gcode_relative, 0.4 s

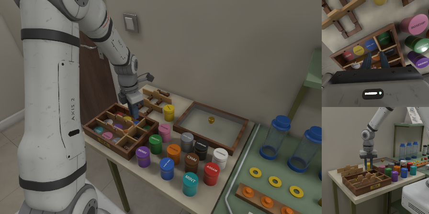R 464 220 90, 0 0 -100, -31 -95 0, 24. Base. Camera 53 -271 627, 60 50 -63, 61 -79 -5

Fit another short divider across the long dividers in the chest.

G91 G1 X47.3 Y19.9 Z0.1 A-0.1 B0.2 C-22.9 S24.2
